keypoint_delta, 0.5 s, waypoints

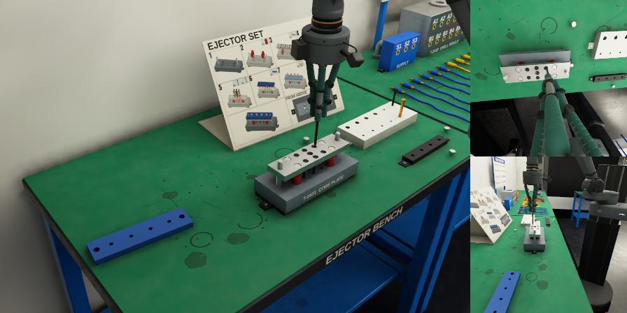R 195 537 976, 2 100 -1, 19 0 98, 11. Base. Camera 722, 0 56 83, 100 0 0

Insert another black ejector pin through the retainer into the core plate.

R498511499502500510498500489 B500500500
